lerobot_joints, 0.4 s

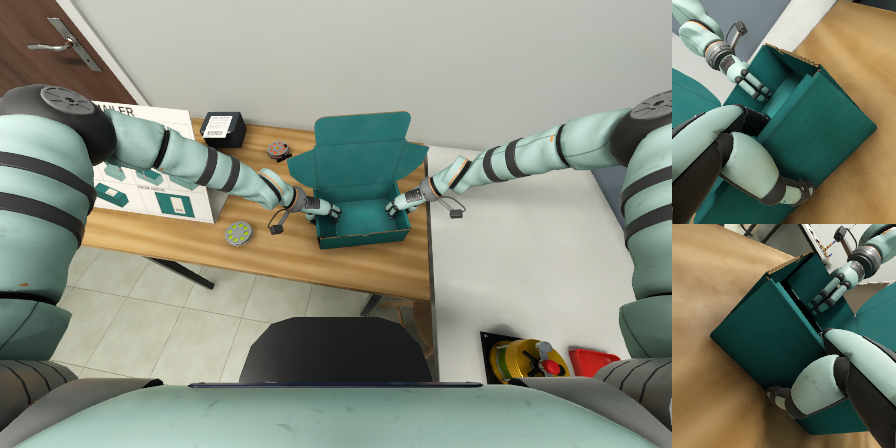R joints 94 51 -132 85 4 35 41, 476 -180 16, 9 8 -99, -8 99 7, 3, tips 12 32 102, 18 47 104, 4 48 104. L joints 94 41 -121 97 47 5 30, 450 32 29, 10 -13 -99, -11 98 -14, 45, tips 13 -12 104, 18 -70 106, 3 -69 105. Torso joints 251. Base. Head 0 53. Camera 122 1 580, 50 0 -87, 0 -100 0
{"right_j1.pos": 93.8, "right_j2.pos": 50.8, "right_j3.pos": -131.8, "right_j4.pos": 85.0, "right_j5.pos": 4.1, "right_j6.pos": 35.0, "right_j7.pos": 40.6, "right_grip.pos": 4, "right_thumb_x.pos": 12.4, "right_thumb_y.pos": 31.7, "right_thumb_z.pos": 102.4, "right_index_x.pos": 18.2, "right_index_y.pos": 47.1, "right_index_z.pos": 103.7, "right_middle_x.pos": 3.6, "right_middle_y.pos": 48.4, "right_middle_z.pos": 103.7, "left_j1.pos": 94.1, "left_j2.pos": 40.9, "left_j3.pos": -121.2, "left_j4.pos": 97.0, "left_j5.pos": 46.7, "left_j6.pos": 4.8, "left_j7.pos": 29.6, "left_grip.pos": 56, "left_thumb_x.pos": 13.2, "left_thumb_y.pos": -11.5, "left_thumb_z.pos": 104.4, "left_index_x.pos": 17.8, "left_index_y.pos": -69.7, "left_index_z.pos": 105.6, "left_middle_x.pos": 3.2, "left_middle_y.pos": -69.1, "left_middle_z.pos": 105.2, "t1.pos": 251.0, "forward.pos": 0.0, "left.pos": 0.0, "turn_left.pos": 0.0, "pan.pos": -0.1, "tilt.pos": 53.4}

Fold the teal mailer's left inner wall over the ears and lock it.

{"right_j1.pos": 91.9, "right_j2.pos": 50.2, "right_j3.pos": -131.1, "right_j4.pos": 83.1, "right_j5.pos": 3.9, "right_j6.pos": 36.1, "right_j7.pos": 39.4, "right_grip.pos": 0, "right_thumb_x.pos": 15.8, "right_thumb_y.pos": 51.7, "right_thumb_z.pos": 93.1, "right_index_x.pos": 16.9, "right_index_y.pos": 34.0, "right_index_z.pos": 97.9, "right_middle_x.pos": 3.9, "right_middle_y.pos": 41.7, "right_middle_z.pos": 101.2, "left_j1.pos": 97.3, "left_j2.pos": 37.7, "left_j3.pos": -124.8, "left_j4.pos": 96.2, "left_j5.pos": 48.3, "left_j6.pos": 3.8, "left_j7.pos": 32.1, "left_grip.pos": 0, "left_thumb_x.pos": 15.2, "left_thumb_y.pos": -46.1, "left_thumb_z.pos": 94.4, "left_index_x.pos": 16.9, "left_index_y.pos": -49.0, "left_index_z.pos": 101.8, "left_middle_x.pos": 3.2, "left_middle_y.pos": -55.6, "left_middle_z.pos": 102.9, "t1.pos": 250.3, "forward.pos": 0.0, "left.pos": 0.0, "turn_left.pos": 0.0, "pan.pos": -0.1, "tilt.pos": 53.4}
